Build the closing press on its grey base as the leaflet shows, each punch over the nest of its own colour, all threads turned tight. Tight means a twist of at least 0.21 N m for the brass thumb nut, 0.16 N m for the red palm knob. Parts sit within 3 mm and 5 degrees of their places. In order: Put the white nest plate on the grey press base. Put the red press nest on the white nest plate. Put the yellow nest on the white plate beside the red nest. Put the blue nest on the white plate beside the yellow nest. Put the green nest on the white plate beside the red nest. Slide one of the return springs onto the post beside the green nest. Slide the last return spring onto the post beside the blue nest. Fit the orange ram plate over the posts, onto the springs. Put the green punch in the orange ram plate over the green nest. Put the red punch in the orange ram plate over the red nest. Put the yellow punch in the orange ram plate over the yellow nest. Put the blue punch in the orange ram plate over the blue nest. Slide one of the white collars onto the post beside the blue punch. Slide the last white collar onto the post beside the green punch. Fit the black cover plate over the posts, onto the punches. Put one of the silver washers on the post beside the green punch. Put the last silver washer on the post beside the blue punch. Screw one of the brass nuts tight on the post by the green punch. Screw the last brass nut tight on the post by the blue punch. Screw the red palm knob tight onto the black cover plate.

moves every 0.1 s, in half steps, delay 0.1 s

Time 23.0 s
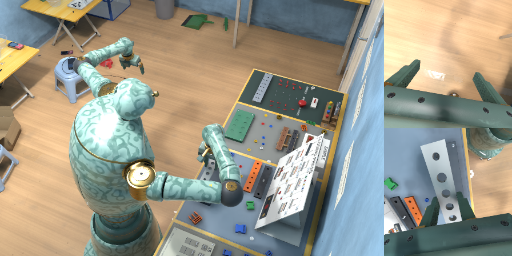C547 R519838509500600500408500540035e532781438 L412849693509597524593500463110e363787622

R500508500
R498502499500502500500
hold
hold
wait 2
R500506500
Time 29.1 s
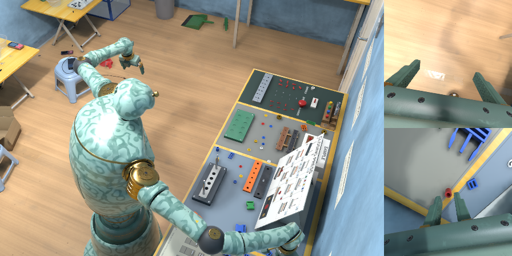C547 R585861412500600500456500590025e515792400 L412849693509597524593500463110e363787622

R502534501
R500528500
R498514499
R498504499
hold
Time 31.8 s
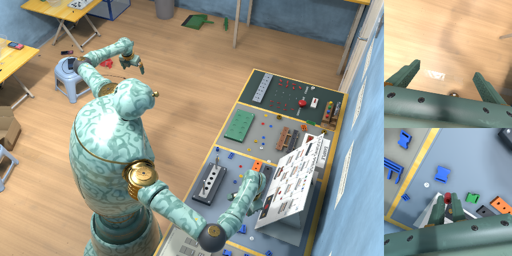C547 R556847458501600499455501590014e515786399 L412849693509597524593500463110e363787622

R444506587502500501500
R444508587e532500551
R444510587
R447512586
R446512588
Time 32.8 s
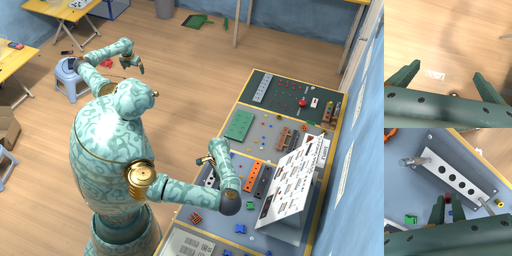C547 R525854507500600499455501590014e531789434 L412849693509597524593500463110e363787622

R480514531
R490508513
hold
hold
hold
hold
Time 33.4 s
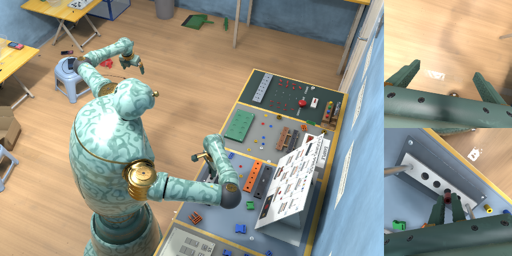C547 R521856513500600500455500590014e531791442 L412849693509597524593500463110e363787622

hold
R499502497
R497506497
R496510498
R498510499
R501508498
R501508498
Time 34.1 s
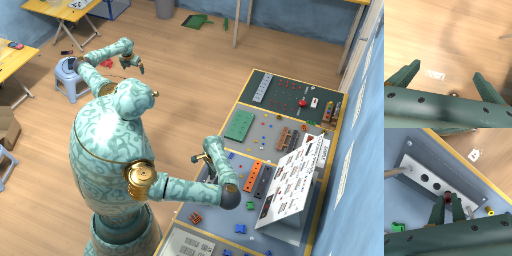C547 R520858513500600500455500590014e531793442 L412849693509597524593500463110e363787622

R498508499
R498508499
R500508500
R500510500
R500510500
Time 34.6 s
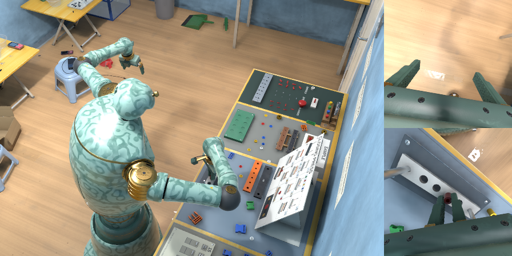C547 R521861512500600500455500590014e531794442 L412849693509597524593500463110e363787622

R500508500
hold
hold
R498500499500500500510
R498500499500500500508
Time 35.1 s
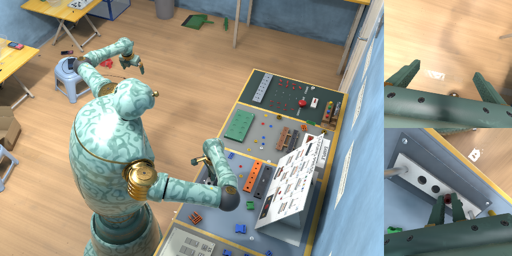C547 R521863513500600500455500589014e531795442 L412849693509597524593500463110e363787622

hold
hold
R500496500
R500484500
R498468504
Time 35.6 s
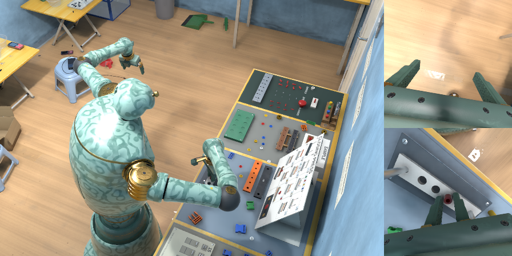C547 R520862513500600500455500589022e531795442 L412849693509597524593500463110e363787622

R489456519
R479452539
R474446559
R475442572
R495444581e495470576
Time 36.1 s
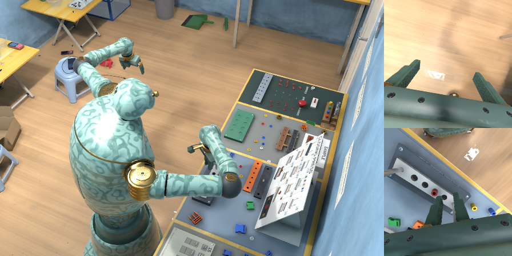C547 R516849523500600500455500590022e532787450 L412849693509597524593500463110e363787622

R518456582502500501503
R544482574
R561512560
R555544539
R537564521
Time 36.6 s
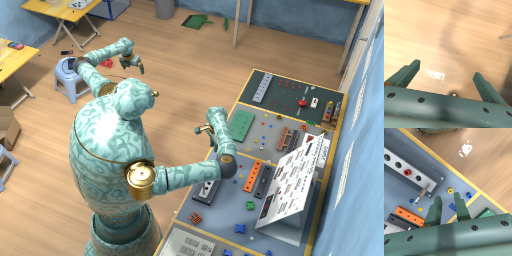C547 R525845542499600500455500590025e529784469 L412849693509597524593500463110e363787622

R522558510
R508540501
R503522499
R501508498
hold
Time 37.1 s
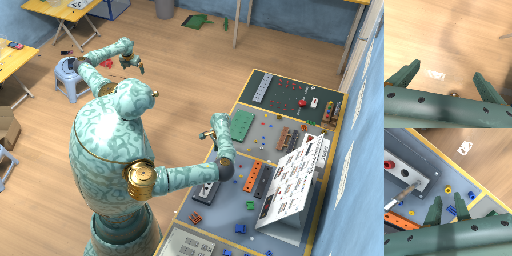C547 R529856545500600500455500589025e527793472 L412849693509597524593500463110e363787622

hold
R499516497500502500500
R498532499
R498540499
R498542499
R498534499
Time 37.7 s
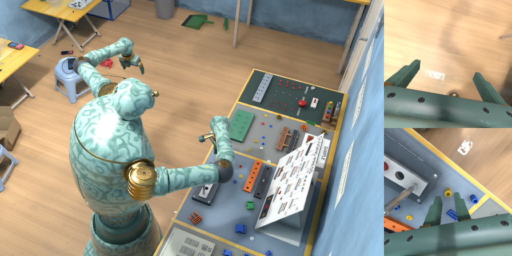C547 R529862544500600500456500590025e527796472 L412849693509597524593500463110e363787622

R500524500
R500512500
R498504499
hold
R500498500498500499474
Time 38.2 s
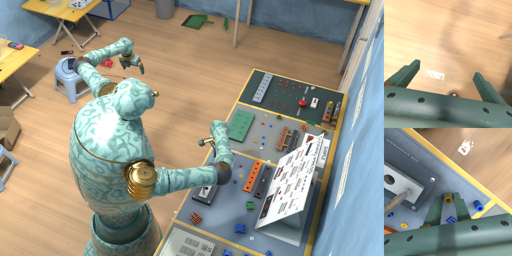C547 R529868544500600500456500590025e526800473 L412849693509597524593500463110e363787622

R500498500
hold
hold
hold
hold
R501480498
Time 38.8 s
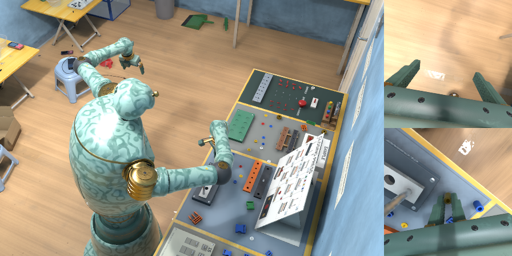C547 R529868544500600499456501590014e525800473 L412849693509597524593500463110e363787622

R505460493
R517446477500498500500
R533440460500496500500
R547448444500494500500
R552460431500494500500
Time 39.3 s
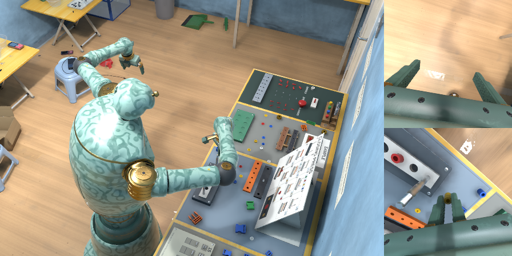C547 R534856538501600500454500589014e529793468 L412849693509597524593500463110e363787622

R544468421500492500500
R526476415500490500500
R493484416499490502500
R461494424497490501500
R433506440498490499500e495506441
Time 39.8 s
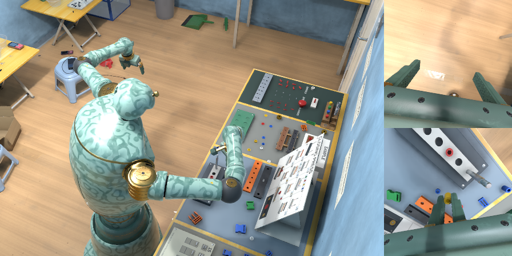C547 R540849516500600501447500585014e532788446 L412849693509597524593500463110e363787622

R416514457499492502500
R415520469499494502500
R426524479499494502500
R449528486
R473526492
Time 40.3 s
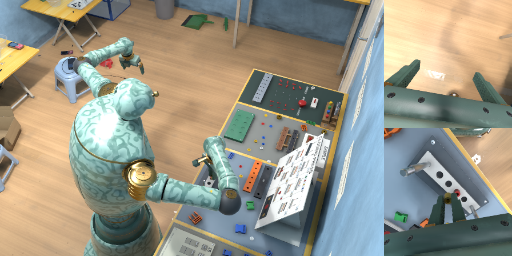C547 R520854507500600500441500581014e531791435 L412849693509597524593500463110e363787622

R490514498
R496504498
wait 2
R500500500
R498504499
R498506499
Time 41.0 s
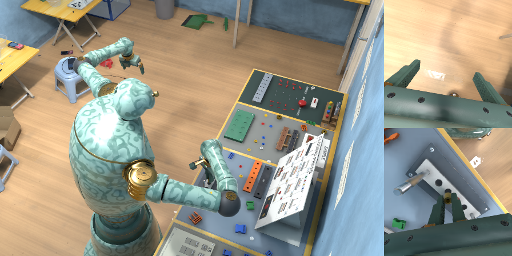C547 R518856506500600500441500581014e530793435 L412849693509597524593500463110e363787622

R498508499
R498508499
R498508499
R499510497
R501510498
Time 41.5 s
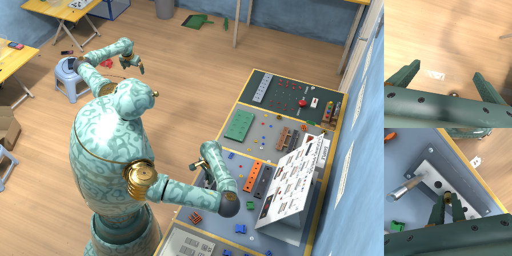C547 R518859506500600500441500581014e530794435 L412849693509597524593500463110e363787622

R500510500
R498508499
R500508500
R500510500
R500510500
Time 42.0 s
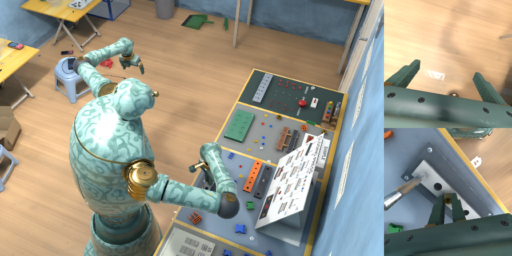C547 R518862506500600500441500581014e530796435 L412849693509597524593500463110e363787622

hold
hold
R498502499500498500510
R498502499500498500508
R498502499500500500500
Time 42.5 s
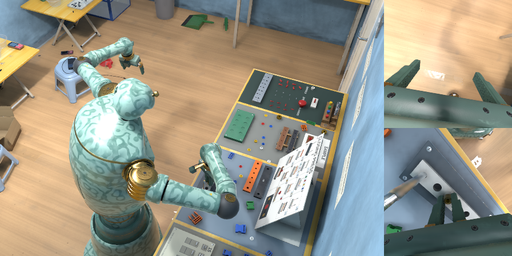C547 R517863506500600500440500580023e530797435 L412849693509597524593500463110e363787622

hold
R500488500
R500472500
R495460515500506500500
R487458540500514500500
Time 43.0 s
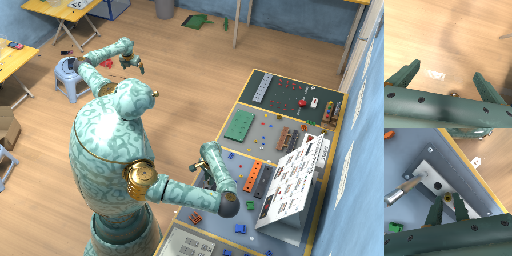C547 R517859506500600500441500581022e530795435 L412849693509597524593500463110e363787622

R483464564500520500500
R481474583500528500500e505484588
R484484596500532500500
R494490598502532501500
R507496597503534499503
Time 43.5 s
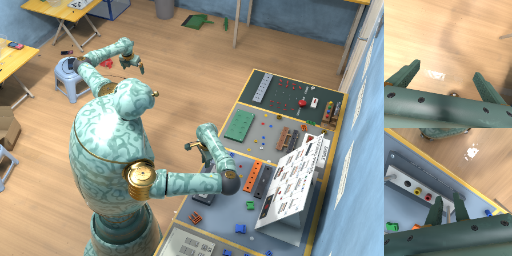C547 R513852527500600499462501593022e532789455 L412849693509597524593500463110e363787622

R522500593503534499500
R535506590503534499500
R548512585503534499500
R554520576502530501500
R554526565503526499500
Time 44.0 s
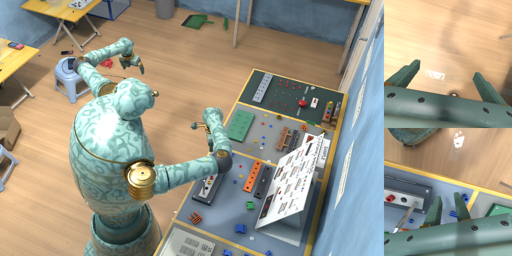C547 R520853550500600500491500600025e526789478 L412849693509597524593500463110e363787622

R543530547501520498500
R525528527501512498500
R513522510
hold
R503502499
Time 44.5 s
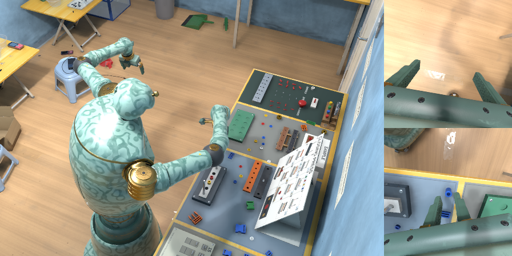C547 R529860561500600499506501600025e518793490 L412849693509597524593500463110e363787622

hold
hold
R500516500
R500532500500502500500
R500534500
R500526500
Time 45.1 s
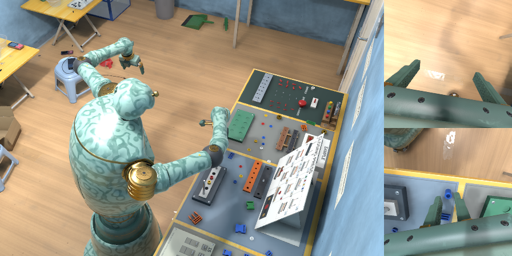C547 R530864561500600500507500600025e517796491 L412849693509597524593500463110e363787622

R498516499
hold
hold
hold
R501498498500500500474
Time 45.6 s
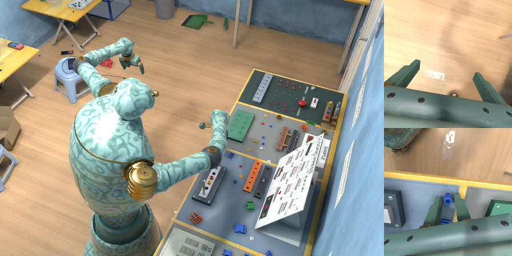C547 R530868561500600500507500600025e516798491 L412849693509597524593500463110e363787622

hold
R500498500
hold
hold
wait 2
R499480497
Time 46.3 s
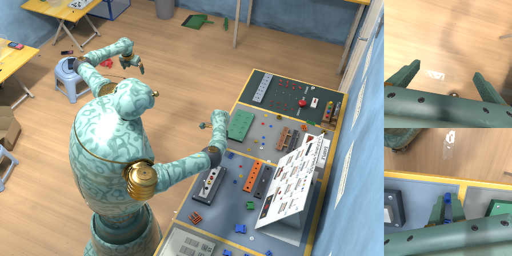C547 R530868561500600500507500600014e516798491 L412849693509597524593500463110e363787622

R494458493500496500500
R482444477500488500500
R464440458500480500500
R452446440500474500500
R446460428499470502500
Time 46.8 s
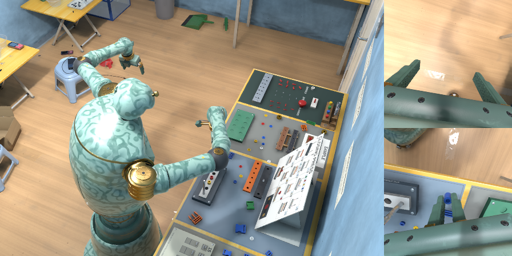C547 R524855555501600501496499600014e522792484 L412849693509597524593500463110e363787622

R451472422497466501500
R457480420497464501500
R465486417497464501500
R473492414497466501500
R482498411499466502500
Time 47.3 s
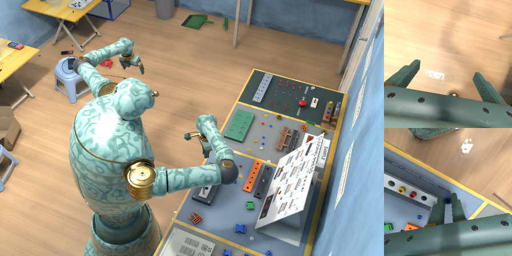C547 R513849533501600501464500593014e530787465 L412849693509597524593500463110e363787622

R491502411499464502500e507514416
R501506409497464501500e501518413
R508512407497466501500e496518409
R512520413497470501500e489520410
R516526424498472499500
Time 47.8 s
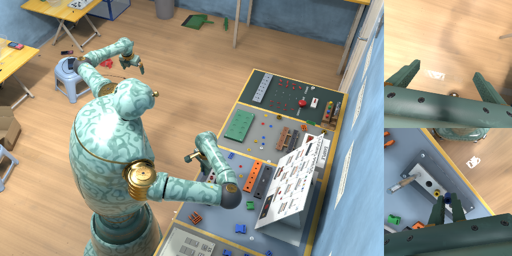C547 R513851509500600501436499577014e532790441 L412849693509597524593500463110e363787622

R510528448498480499500
R505524474498490499500
R502514490
hold
hold
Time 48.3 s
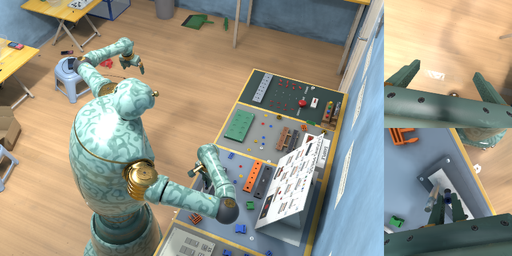C547 R515857499500600500427500569014e529795428 L412849693509597524593500463110e363787622

hold
R500500500
R499504497
R499508497
R499508497
R498508499
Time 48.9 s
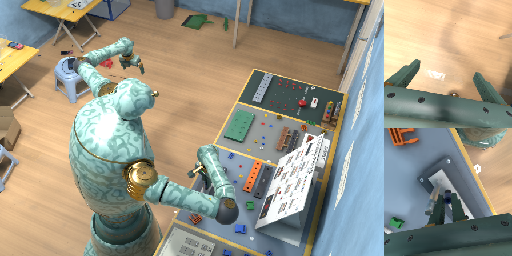C547 R515857499500600500427500569014e528795428 L412849693509597524593500463110e363787622

R498510499
R498510499
R500508500
R500508500
R500508500
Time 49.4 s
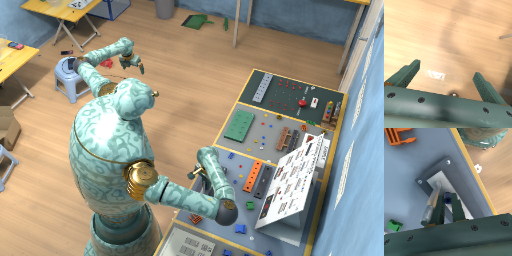C547 R515860499500600500427500569014e528797428 L412849693509597524593500463110e363787622

R499510497
R499510497
R500508500
hold
hold
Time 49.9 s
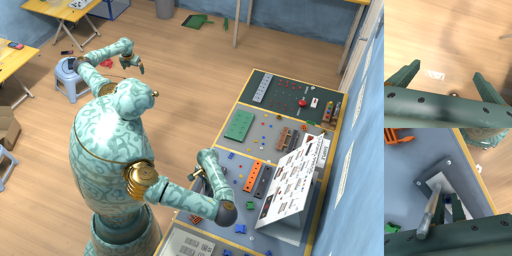C547 R515863499500600500427500569014e528799428 L412849693509597524593500463110e363787622

R500500500500500500510
R500500500500500500508
R500498500
R500486500
R503472497
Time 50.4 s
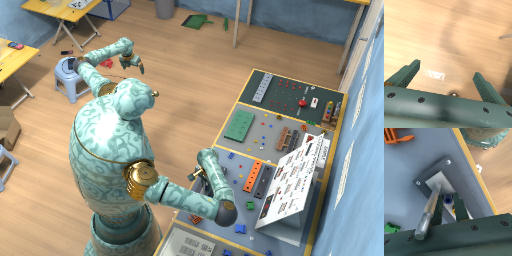C547 R515863499500600500427500569022e528799428 L412849693509597524593500463110e363787622

R525470489500498500500
R545476478500494500500
R564480458500492500500
R575482439500488500500
R571482422500486500500
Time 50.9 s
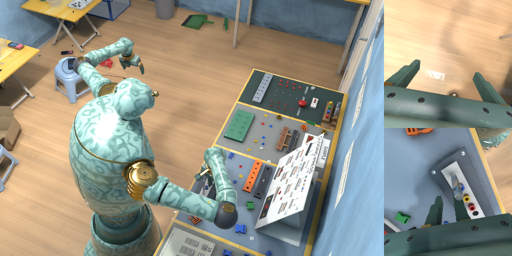C547 R522857496500600500425500567022e527794422 L412849693509597524593500463110e363787622

R560486413500484500500
R550490406500484500500
R541492402498484499500
R533494396498482499500
R524494395498482499500
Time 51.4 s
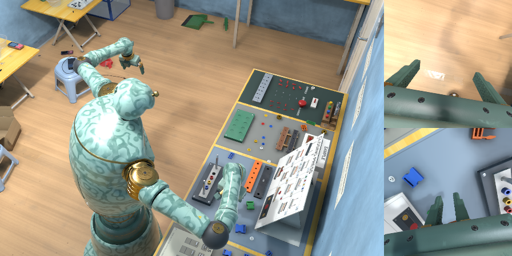C547 R540853470500600501416500554022e517790402 L412849693509597524593500463110e363787622

R516496394498482499500
R512496394500482500500
R508498392500482500500
R505498391498482499503
R500500391498482499500
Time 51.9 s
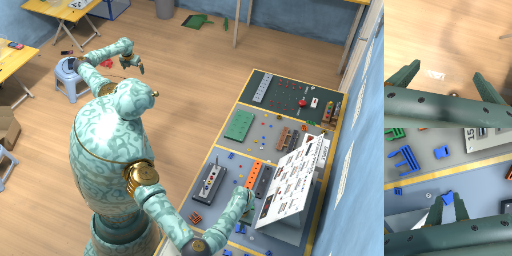C547 R545852441500600501408500539022e500786384 L412849693509597524593500463110e363787622

R499500393500484500500
R497502392499484502500
R496502391498482499500
R493502392498482499500
R494502395500482500500
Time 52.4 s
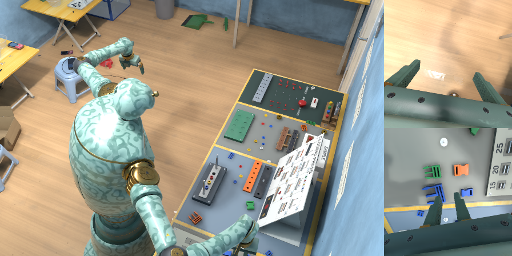C547 R545852411500600501403500524025e484779375 L412849693509597524593500463110e363787622

R495504393500482500500
R495506393500484500500e469494491
R495508393498484499500e481502494
R497508394498482499500e486502496
R497510392498482499500
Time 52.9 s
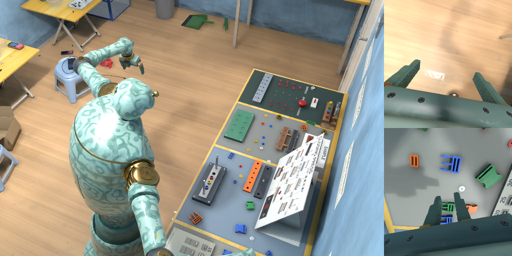C547 R544854381500600501400500508025e475776372 L412849693509597524593500463110e363787622

R498514394500482500500
R502518400499484502500
R506520411498486499500
R508522438498488499500
R505522465
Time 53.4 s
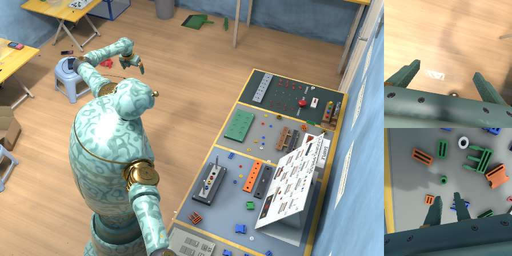C547 R544857356500600501400500494025e479779373 L412849693509597524593500463110e363787622

R504514486
R502504496498498499500
hold
R499500502500500500500
R500500500
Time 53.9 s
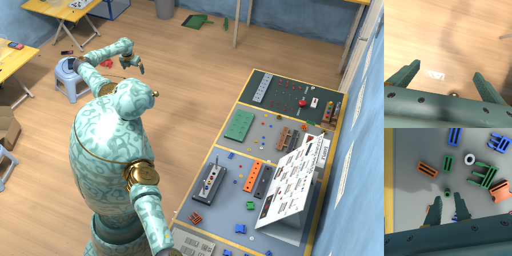C547 R545861348500600500401500489025e482780374 L412849693509597524593500463110e363787622

hold
hold
R502514501
R502528501
R502530501
R500524500
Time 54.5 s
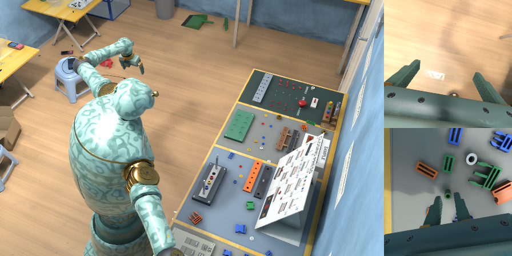C547 R545864349500600500401500489025e484781375 L412849693509597524593500463110e363787622

R498514499
hold
R500500500
R500500500500500500474
hold
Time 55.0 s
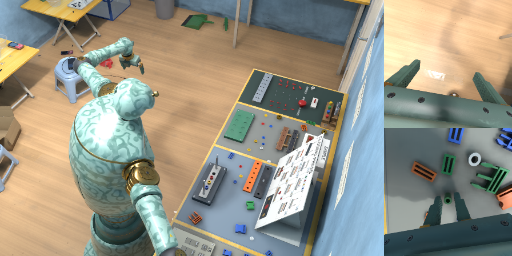C547 R545868349500600500401500489025e485782376 L412849693509597524593500463110e363787622

hold
hold
hold
hold
R499478502
R499454508500496500500
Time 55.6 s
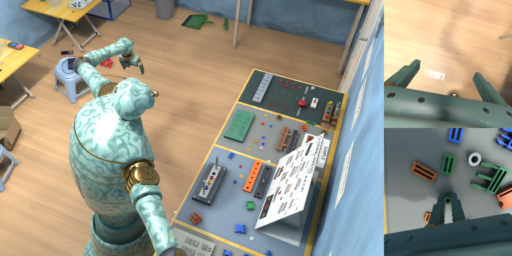C547 R545867349500600500401500489014e485782376 L412849693509597524593500463110e363787622

R494438533500486500500
R492434562500476500500
R490444583500470500500e454484486
R488458593500464500500
R488468597500462500500
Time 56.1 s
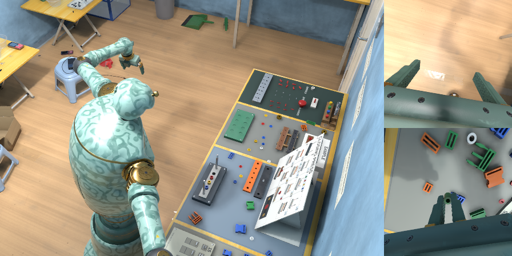C547 R543852363501600499405500470014e475777372 L412849693509597524593500463110e363787622

R488476597502462501500
R487482599502462501500
R487486599501462503500
R488488597501464503500
R487492599502462501500
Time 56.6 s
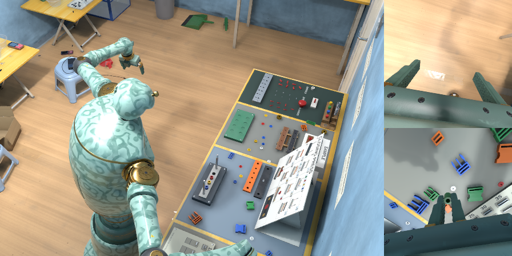C547 R540846390500600499421500439014e471775371 L412849693509597524593500463110e363787622

R487494599502462501500e522510505
R487494599502462501500e528518506
R490496598502462501500
R488496597500462500500
R486500597500464500500
